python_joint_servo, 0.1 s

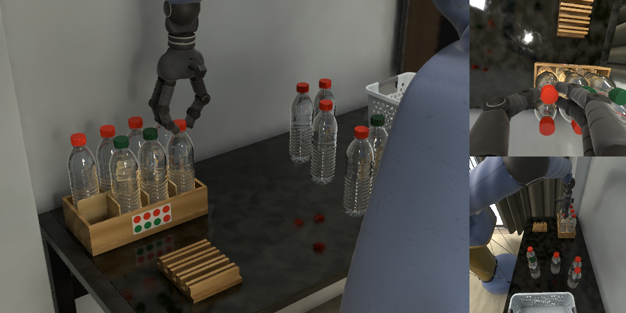R joints 121 20 -118 99 -64 26 86, 784 -21 994, 1 8 -100, 14 99 8, 24, tips 0 -24 176, 15 22 178, -15 24 178. Torso joints 598. Camera -353 852 1643, 65 -60 -46, -68 -73 -2
arm.servo_j([2.109, 0.355, -2.062, 1.725, -1.124, 0.452, 1.505])
arm.gripper.move(0.024)
arm.move_thumb(0.000, -0.024, 0.176)
arm.move_index(0.015, 0.022, 0.178)
arm.move_middle(-0.015, 0.024, 0.178)
torso.move(0.598)

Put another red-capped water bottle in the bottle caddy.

arm.servo_j([2.108, 0.355, -2.063, 1.725, -1.123, 0.450, 1.505])
arm.gripper.move(0.031)
arm.move_thumb(0.000, -0.028, 0.176)
arm.move_index(0.015, 0.026, 0.178)
arm.move_middle(-0.015, 0.028, 0.178)
